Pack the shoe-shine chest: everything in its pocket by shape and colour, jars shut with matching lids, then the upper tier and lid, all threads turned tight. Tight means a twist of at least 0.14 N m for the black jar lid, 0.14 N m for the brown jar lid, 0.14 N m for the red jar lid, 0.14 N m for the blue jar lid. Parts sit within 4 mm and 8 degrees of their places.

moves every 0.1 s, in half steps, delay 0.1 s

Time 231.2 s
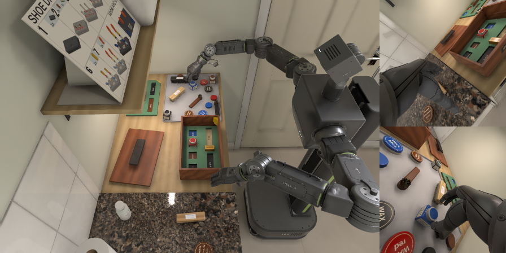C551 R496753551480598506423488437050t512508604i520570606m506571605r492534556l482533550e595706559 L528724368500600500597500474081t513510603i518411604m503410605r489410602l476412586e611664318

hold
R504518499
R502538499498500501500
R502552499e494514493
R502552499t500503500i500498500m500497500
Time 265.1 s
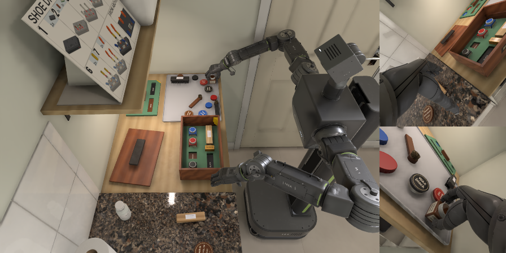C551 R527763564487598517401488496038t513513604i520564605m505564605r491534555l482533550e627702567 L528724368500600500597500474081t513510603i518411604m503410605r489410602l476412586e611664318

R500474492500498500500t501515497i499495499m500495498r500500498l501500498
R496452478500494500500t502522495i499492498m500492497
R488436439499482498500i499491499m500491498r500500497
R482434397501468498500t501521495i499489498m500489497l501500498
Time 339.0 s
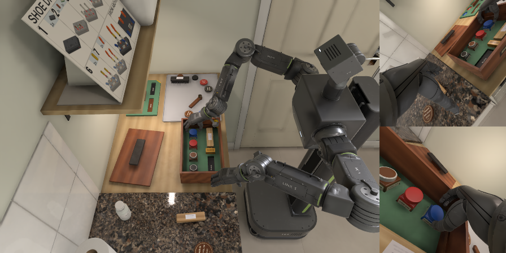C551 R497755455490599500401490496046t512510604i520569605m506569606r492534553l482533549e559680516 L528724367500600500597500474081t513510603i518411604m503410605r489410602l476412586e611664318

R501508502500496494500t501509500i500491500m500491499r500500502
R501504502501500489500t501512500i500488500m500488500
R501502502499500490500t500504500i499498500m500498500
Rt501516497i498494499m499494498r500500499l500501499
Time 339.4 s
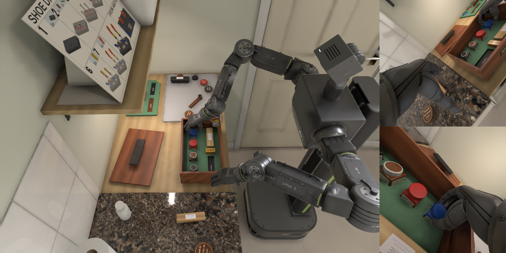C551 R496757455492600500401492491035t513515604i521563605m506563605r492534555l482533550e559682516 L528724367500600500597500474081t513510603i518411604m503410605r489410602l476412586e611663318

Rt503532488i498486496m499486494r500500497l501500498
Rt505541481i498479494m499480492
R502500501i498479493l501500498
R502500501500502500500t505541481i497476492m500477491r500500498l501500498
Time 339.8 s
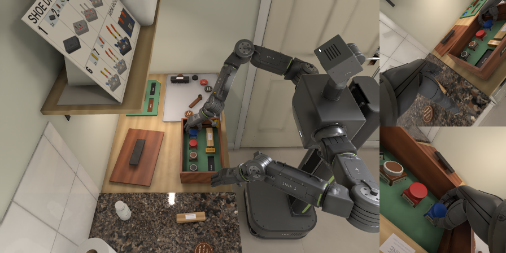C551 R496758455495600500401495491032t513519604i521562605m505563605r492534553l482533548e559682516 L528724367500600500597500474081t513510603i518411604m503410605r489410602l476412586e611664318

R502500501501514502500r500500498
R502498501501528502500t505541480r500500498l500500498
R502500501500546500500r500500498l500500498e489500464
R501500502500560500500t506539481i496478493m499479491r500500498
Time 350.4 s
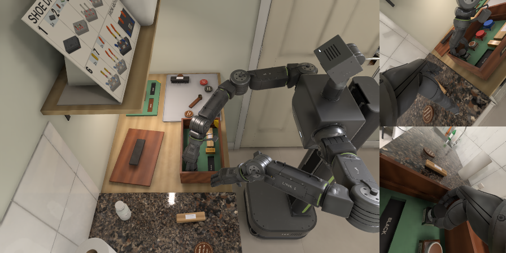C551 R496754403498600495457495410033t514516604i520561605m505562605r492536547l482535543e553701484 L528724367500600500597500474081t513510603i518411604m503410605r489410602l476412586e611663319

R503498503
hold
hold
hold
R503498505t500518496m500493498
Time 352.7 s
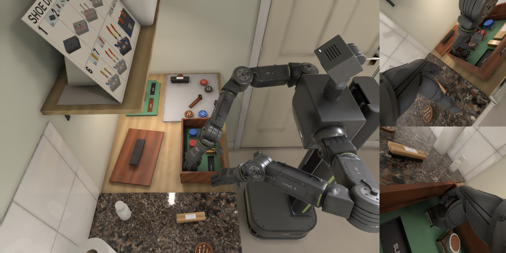C551 R496757403497600498411496454033t511516605i520561605m505563605r491536547l482535543e553694480 L528724367500600500597500474081t513510603i518411604m503410605r489410602l476412586e611663319

R500500500499594502500t503514497m499494498e517554430 Le498508499
R501500502500582500500t502513497i499492498m500495498
R503502503500564500500i499493498
R503500503500540500500t503516497i499492499m500495499
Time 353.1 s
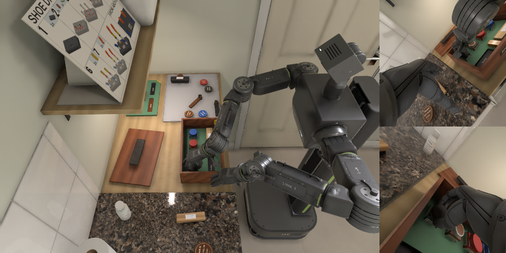C551 R496757403495600499400495505033t512515605i520560605m505562605r491536547l482535543e555702471 L528724367500600500597500474081t513510603i518411604m503410605r489410602l476412586e611664318

Rt503518496i499491498m500494498
Rt503518496m500493498
Rt503519496i499489498m500492498
hold
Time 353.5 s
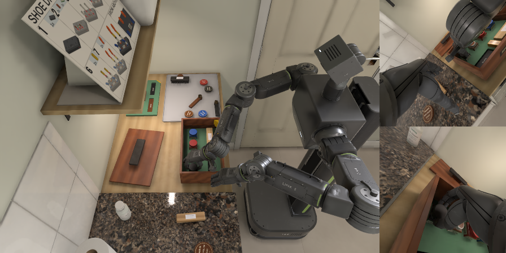C551 R496757403495600500403495522033t512516604i520560605m505562605r491536547l482535543e556703466 L528724367500600500597500474081t513510603i518411604m503410605r489410602l476412586e611664318

hold
R503498503503500503500t502510499i499495499m500496499
R505496503503500505500t500499500i499500500m500500499
R505496505504500509500i500501500m500501500
R505494505503498510500t500499500i500502500m500502500
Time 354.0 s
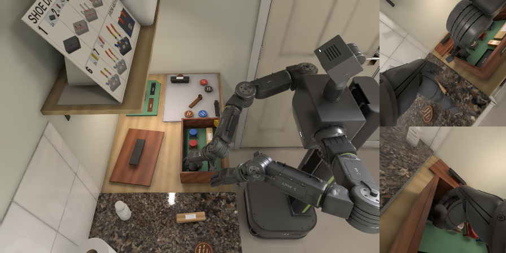C551 R496757403493600501403493522035t512515604i521561606m505563605r491536547l482535543e556703465 L528724367500600500597500474081t513510603i518411604m503410605r489410602l476412586e611664318

R505484505502486508500t500499500i500502500m500502500
R503474505501468504500t500498500i500503500m500503500
R503472505500444500500t500495500i500506500m500504500r500500501l500499503e484498564
R502478506500426500500t501496500i499505499r500498505e482508581 Le498500501
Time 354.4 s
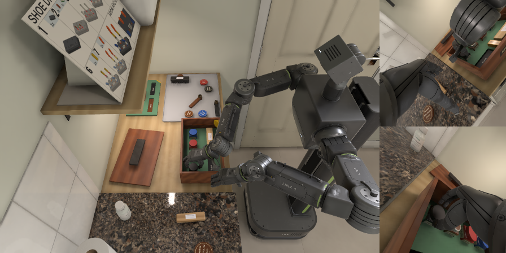C551 R496754403489599502401489511040t512513604i521564606m505566605r491536547l482535543e555702469 L528724367500600500597500474081t513510603i518411604m503410605r489410602l476412586e611664318

R502492506500414500500t501498500r500499504l500498505e487528584
R501502504498408501500i499501500l500500503e491534579
R501510504498406501500r500499503l500500503
R503512503498406501500
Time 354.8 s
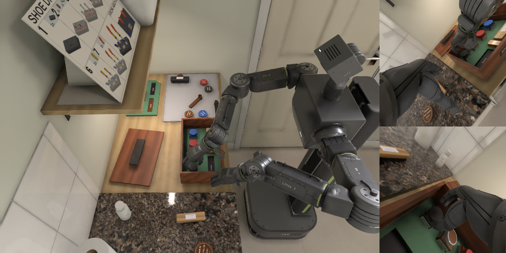C551 R496753404490599497407490464046t512510604i520569605m505569605r491535552l481533547e553704482 L528724367500600500597500474081t513510603i518411604m503410605r489410602l476412586e611664318

R501504504498406501500r500499503
R499496504498408501500l501500501
R499500502498420501500
R501512502496438501500r500500501
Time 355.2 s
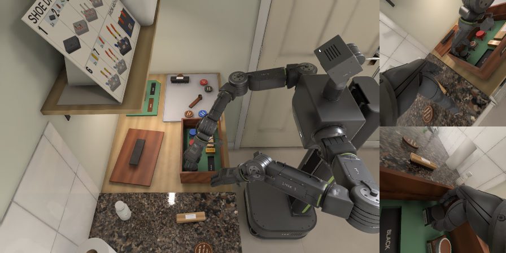C551 R496754404494600493439490421046t512510604i520569606m505569605r491533555l482534549e553708489 L528724367500600500597500474081t513510603i518411604m503410605r489410602l476412586e611664318

R502514501496462501500
R502512501t500503500i500497500m500497500l500499501
R502506501506494498500t500505500i500495500m500495500
R502504501509498496500t500505500
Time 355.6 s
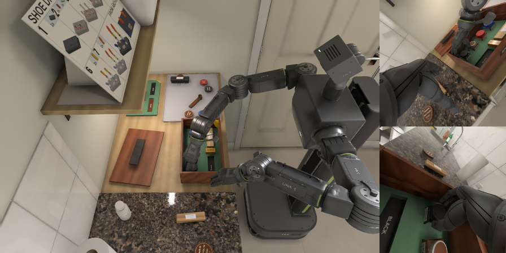C551 R496756404495599490457489410044t513511604i520567606m505567605r491533555l482533550e553712488 L528724367500600500597500474081t513510603i518411604m503410605r489410602l476412586e611664318

R502502501509500496500t500505500i500495500m500495500
Rt500504500i500496500m500496500
Rt500506499i500496499m500498499l501500499
R502498501500502500500t501514497i499493498m500495498r500500498l501500498
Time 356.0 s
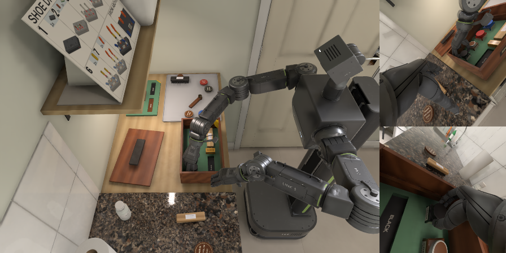C551 R496757404498600495458494410036t512514605i520563606m505563605r491533555l482533550e553711485 L528724367500600500597500474081t513510603i518411604m503410605r489410602l476412586e611664318

R502498501500516500500t502521495i499490498m500492497
R502498501500532500500m500491498r500500497l501500498e498482509
R502498501500556500500t502521495i499489498m500490498l501500498
R502498501500576500500r500500498
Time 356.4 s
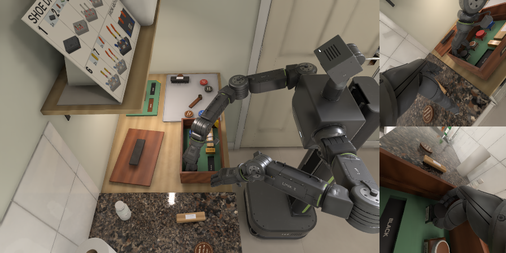C551 R496757404497600495448495415033t512516604i520562605m505563605r491533553l483533548e553710485 L528724367500600500597500474081t513510603i518411604m503410605r489410602l476412586e611664318

R504498501500588500500r500500498l500500498
R504498501500594500500m499490497r500500498l500500498
R502498501499594502500e503502454
R502498501499596502500t502520495r500500498l500500498
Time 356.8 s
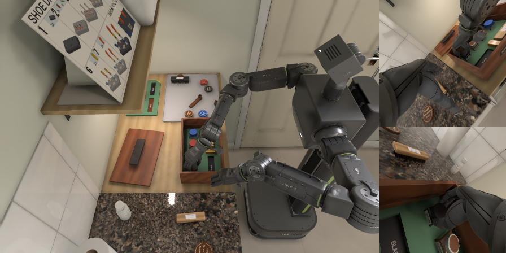C551 R496757404496600498414495450033t512516604i520562605m505562605r492533551l482533546e553705485 L528724367500600500597500474081t513510603i518411604m503410605r489410602l476412586e611664318

R502498501499596502500
R502498501500594500500e519502414
R502498501500582500500r500501499l500501499
R502500501500564500500
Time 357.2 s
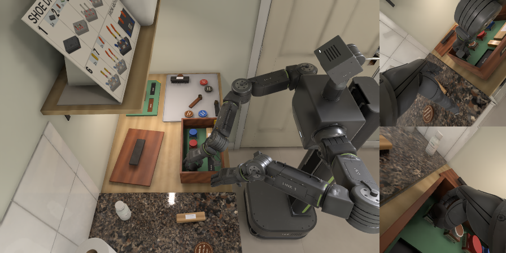C551 R496757404494600500400494501033t512516604i520561605m505562605r492533549l482533544e554706474 L528724367500600500597500474081t513510603i518411604m503410605r489410602l476412586e611664318

R504500501500540500500t503519496i499490498r500501499
hold
R503498503t503518496i499491498m500491498r500501499l500501499
Rm501492498
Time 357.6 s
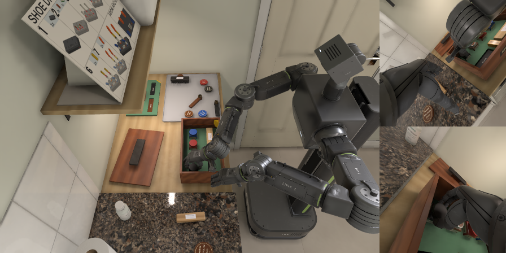C551 R496757404495600501403494524033t512516604i520561605m505562605r492534548l482534543e557706466 L528724367500600500597500474081t513510603i518411604m503410605r489410602l476412586e611663318

Rt503517496r500501499
Rr500501499l500501500
R502498501501500502500t501509499i499496499m500496499
R504496501501500504500t499500500i500500501m499500500r500499500l500499500
R504494501502500508500t500499500i500501500m499501500r500499501l500499500
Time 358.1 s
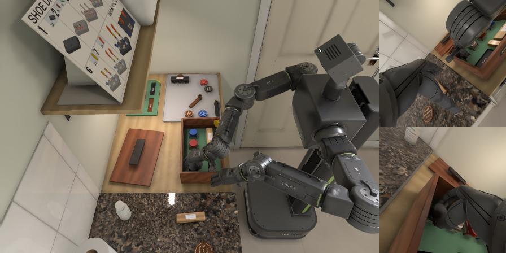C551 R496757404494600502403494524033t513516604i520561605m506562605r492535547l481535543e557706465 L528724367500600500597500474081t513510603i518411604m503410605r489410602l476412586e611663318

R504494501502500508500t500499500i500501500m499501500
R503490503502492508500t501498500i500502500m500502500e496492509
R503480503501478504500t501498500i500503500m500503500e491482527
R503474505501456502500t501495500i500506500m500505500r500500502l500500501e482478550
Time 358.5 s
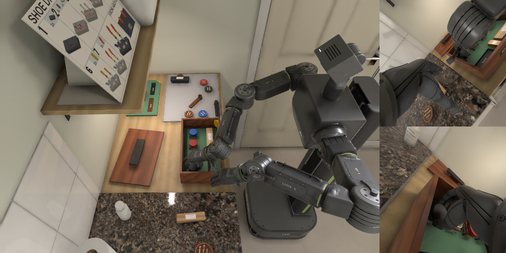C551 R496756403490600503403490523038t512513605i521563606m505564605r492534548l481534543e557706466 L528724367500600500597500474081t513510603i518411604m503410605r489410602l476412586e611664318

R503474503498434501500t500497500i500504500r500500503l501499504
R503478505498416501500m501502500
R503486505498408501500i499501500r500500505l501498503e487518586
R501496504498406501500l500500504
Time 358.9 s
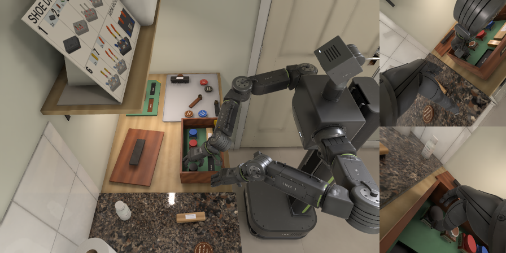C551 R496753404489599500401489491046t513510605i521568606m505569605r492534550l482533546e553703477 L528724367500600500597500474081t513510603i518411604m503410605r489410602l476412586e611664318

R501506504500404500500r500500504l500500503
R501510504500404500500
R501506504498404501500
R499506504496414501500l500500501
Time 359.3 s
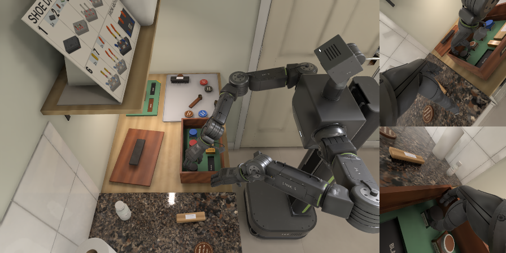C551 R496753404492600495420491440046t513510605i520569606m506569605r492534555l482533549e553706487 L528724367500600500597500474081t513510603i518411604m503410605r489410602l476412586e611664318

R499516502496428501500
R499520502496450501500
R501514502498472501500
R502506501502488499500t500505500i500495500m500495500
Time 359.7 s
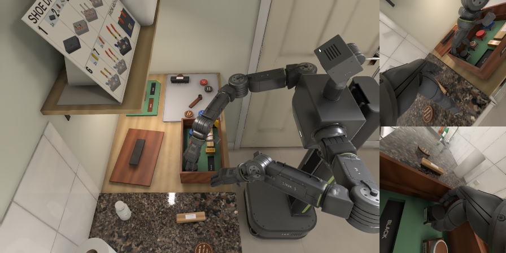C551 R496756404495599491453490412046t513510605i520569606m506569605r492534555l482533550e553711488 L528724367500600500597500474081t513510603i518411604m503410605r489410602l476412586e611664318

R502504501507496496500
R502502501509500496500t500505500m500495500
Rt500504500i500495500m500495500
R502500501t500504500
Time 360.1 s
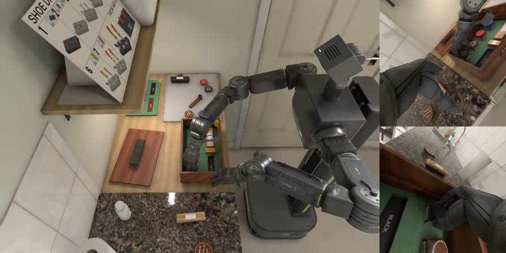C551 R496757404497600493458493410038t513514605i520564606m506564605r492534555l482533550e554712485 L528724367500600500597500474081t513510603i518411604m503410605r489410602l476412586e611664318

Rt500504499i500497499m500498499
R503500503500508500500t501512497i500494498m499495498r500500498l501500498
R503500503500522500500t502520495i499491498m499491497
R503498503500544500500t502521495i499490498r500500497e494474510
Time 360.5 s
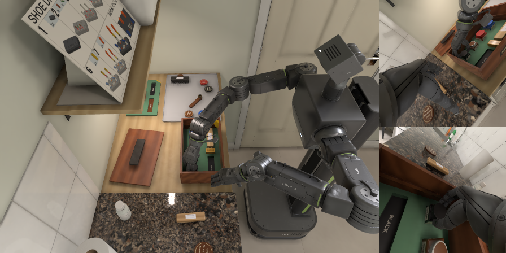C551 R496757404498600495457494410035t513515604i520562605m505563605r492534555l482533550e553711485 L528724367500600500597500474081t513510603i518411604m503410605r489410602l476412586e611664318

R502498501500566500500t502521495i499489498m500489497l501500498
R504498501500584500500r500500498
R504498501500592500500r500500498l500500498
R502498501499594502500i498489498r500500498l500500498e503500464
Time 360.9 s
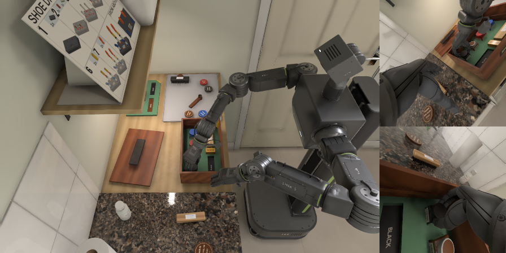C551 R496757404496600497430495428033t512516604i521561605m505562605r492534552l483533547e553706486 L528724367500600500597500474081t513510603i518411604m503410605r489410602l476412586e611664318

R502498501499596502500
R502498501499596502500r499500498l500500498
R502498501500598500500
R502498501500588500500t503519496i498490498m500491498r500500498e519500413
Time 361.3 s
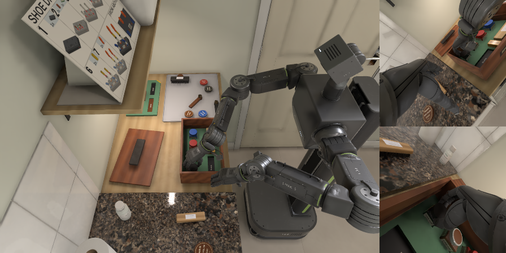C551 R496757404495600499403494475033t512516604i520561605m505562605r492534550l483533545e553706479 L528724367500600500597500474081t513510603i518411604m503410605r489410602l476412586e611664318

R504498501500574500500
R504498501500552500500t503518496i498491498m500492498r500501498l500501499
Rt503517496i499492498
Rt503516497m500493498
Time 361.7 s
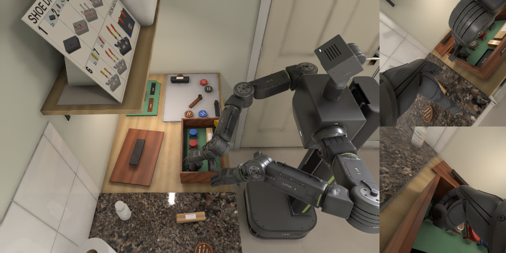C551 R496757404495600501402494519033t512516604i520561605m505562605r492534548l482533544e556706467 L528724367500600500597500474081t513510603i518411604m503410605r489410602l476412586e611663318

Rr500501499l500501499
hold
Rt503518496i498491498m500492497r500501500
hold
hold
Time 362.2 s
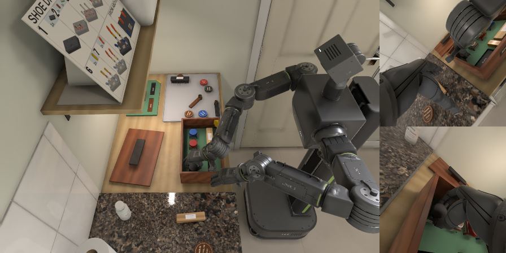C551 R496757404495600501403495524033t512516604i520561605m505562605r492535547l482535543e557706465 L528724367500600500597500474081t513510603i518411604m503410605r489410602l476412586e611664318

Rt503519496i499490498m500491498
R502500501t503520495i499489498
Rt503521495
Rt503520495m500490497
Rt503519495
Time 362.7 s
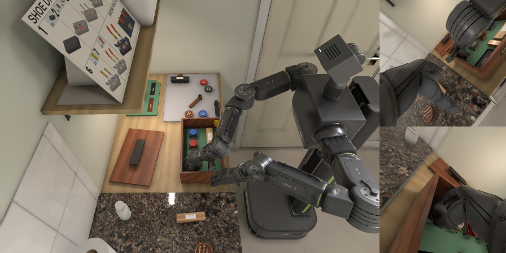C551 R496757404495600501403495524033t512516604i520561605m505562605r492536547l482535543e557706465 L528724367500600500597500474081t513510603i518411604m503410605r489410602l476412586e611664318

hold
Rt503518496i498490498m500491497
R502498501501500502500t502513497i499493498m500493498
R502496501501500504500t501505500i500497500m500498500
R504496501502500506500t500499500i500501500m500501500
R504496501502500508500t500499500i500501500m500501500
R504494501502498508500t500499500i500502500m500502500
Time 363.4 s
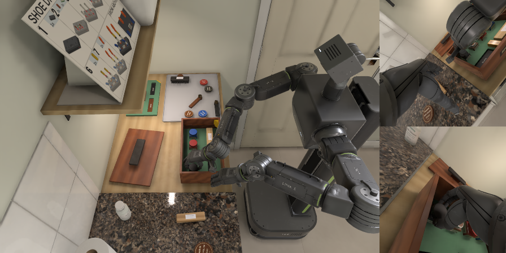C551 R496757403493600502403493524035t512515604i521562606m505563605r492536547l482535543e557706465 L528724367500600500597500474081t513510603i518411604m503410605r489410602l476412586e611664318

R503484503502486506500t500498500i500502500m500502500
R503474503499468504500t501495500i500506500m500505500r500500501l500500501
R502472506499444502500r500499504l501498502e480482567
R503476505498424501500t500497500i500503500r500499503l500499503
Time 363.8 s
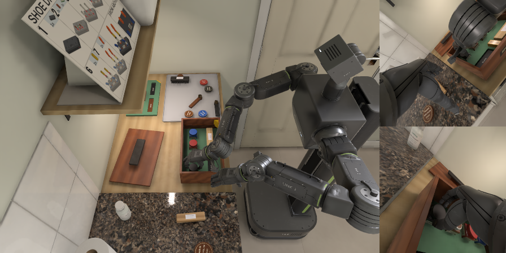C551 R496755403489599502402489517040t512513604i521565606m505566605r492536547l482535543e556706468 L528724367500600500597500474081t513510603i518411604m503410605r489410602l476412586e611664318

R503484505500412500500t500499500r500499506l501498504e485506586
R503492503500406500500r500499504l500499505
R501500504500404500500i499500500r500499504
R501508504498404501500r500500502
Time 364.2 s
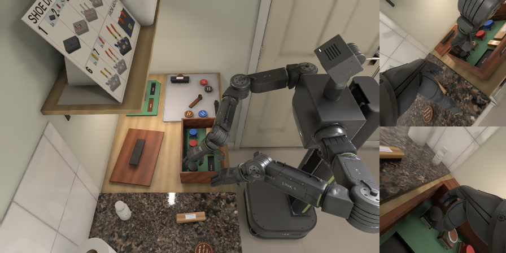C551 R496753403490599498405489471046t513510604i520569606m505569605r492534553l482532547e553705482 L528724367500600500597500474081t513510603i518411604m503410605r489410602l476412586e611664318

R501508504498404501500
R499506504498408501500
R499510502498422501500
R499518502496438501500
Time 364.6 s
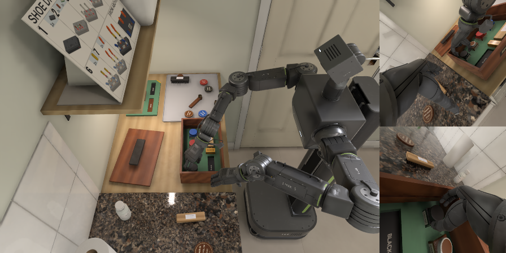C551 R496754404493600493434491425047t513510604i520569605m505569605r492534555l482532549e553708489 L528724367500600500597500474081t513510603i518411604m503410605r489410602l476412586e611664318

R501516502496462501500
R502510501498480501500t500503500i500497500m501497500
R502506501503492497500t500505500i500495500m501495500
R502504501509498496500t500505500m500495500
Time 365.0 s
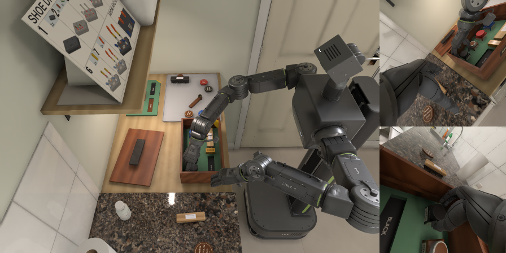C551 R496757403495599490457489410046t513510604i520568606m505568605r492534555l482532549e554712487 L528724367500600500597500474081t513510603i518411604m503410605r489410602l476412586e611664318

R502502501509500496500t500505500i500495500m500495500
Rt500504500i500495500m500496500
Rt501500500i500499500m500499500
R502500501500504500500t501508499i500496499m500496499
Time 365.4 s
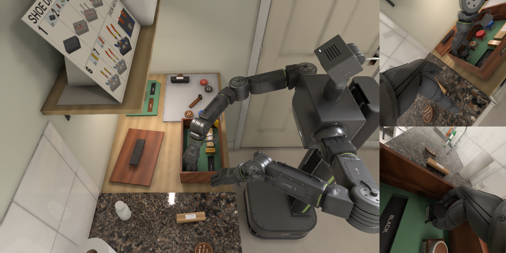C551 R496757403498600494458494409036t513514605i520563606m505563606r492534555l482532549e554711484 L528724367500600500597500474081t513510603i518411604m503410605r489410602l476412586e611664318

R503500503500516500500t501516497i499493499m500493498r500500497l501501498
R503500503500532500500t501522495i499490498m500490497
R502498501500556500500t502520495
R502498501500576500500t502521495i499488498m499488497r500500498l500500498e497470503
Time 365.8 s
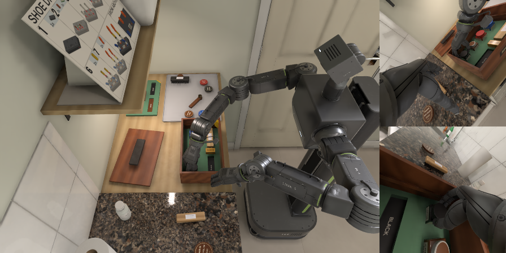C551 R496757403498600495451494413033t512516604i520562605m506562605r492534553l482533548e553711485 L528724367500600500597500474081t513510603i518411604m503410605r489410602l476412586e611664318

R504498499500588500500t503521495r500500498
R504498499501594502500r500500498l500500498
R504500499499594502500t503520495i499490498m500490497r500500498l500500498e505502457
R502498501499596502500t503517496i499491498m500491497r500500498
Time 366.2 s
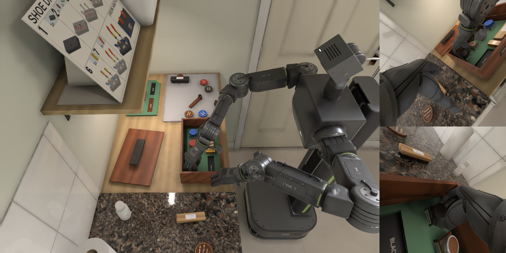C551 R496757403496600498417495444032t512516604i520561606m505562605r492534551l482533546e553706484 L528724367500600500597500474081t513510603i518411604m503410605r489410602l476412586e611664318

R502500501498596501500t503515497i499493498m500492498r500500498l500501498
R504500501500594500500t503514497m500493498r500501498e517496413
R504498501500582500500t502513498i499494499
R504498501500564500500t502515497i499493499l500501499
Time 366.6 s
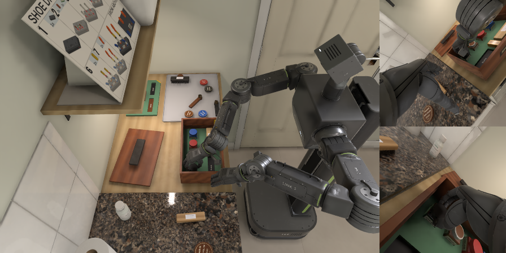C551 R496758404494600500400494495033t512516604i520561605m505561605r492534549l482534544e554707474 L528724367500600500597500474081t513510603i518411604m503410605r489410602l476412586e611664318

R504498501500540500500t503517496i499492498m500492497r499501499
Rt503518496i498491498
hold
Rt503519496m500491498
